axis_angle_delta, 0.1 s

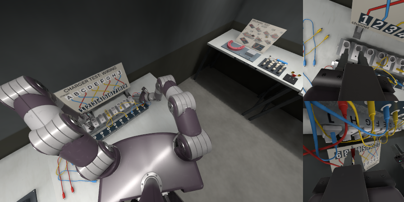R 538 63 150, 36 85 -37, -92 39 1, 11. L 365 431 184, 37 29 -88, 61 -79 -1, 32. Base. Camera 11 -9 908, 52 -8 -85, -15 -99 0

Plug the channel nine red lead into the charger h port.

right position: 1.0 2.1 -1.0; rotation: -0.35 -0.25 -0.90 0.2; gripper: 0.0
left position: 0.0 0.0 0.0
base: 0.0 0.0 0.0
